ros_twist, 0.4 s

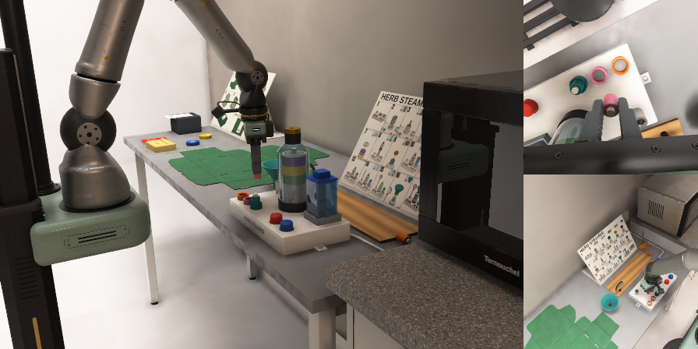R 423 -23 132, 1 0 -100, 35 94 0, 19. Base. Camera -117 -1217 491, 40 87 -28, 90 -43 -4

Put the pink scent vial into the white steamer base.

twist: {linear: {x: -0.060, y: -0.018, z: -0.087}, angular: {x: 0.00, y: 0.00, z: 0.00}}
gripper: {position: 0.009}
cmd_vel: {linear: {x: 0.000, y: 0.000}, angular: {z: 0.000}}
